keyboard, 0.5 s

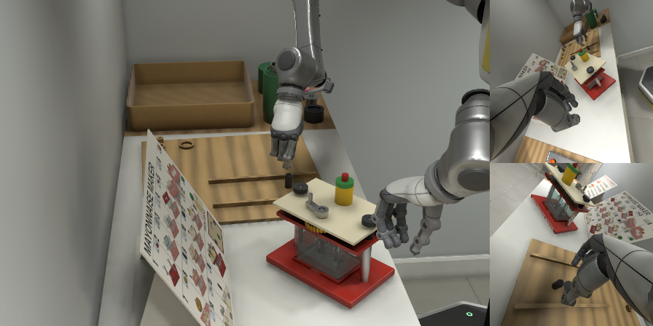R 106 843 1508, -1 100 -1, -24 -1 -97, 22, tips 15 24 122, 17 77 124, 7 47 80, -11 43 71. L 261 677 954, 0 100 0, 60 0 -80, 14, tips 16 -35 134, 25 -66 135, 6 -66 135, -11 -66 131. Base. Camera 925, 0 49 87, 100 0 0

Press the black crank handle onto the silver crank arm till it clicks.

R> a1 f14 w7 q1
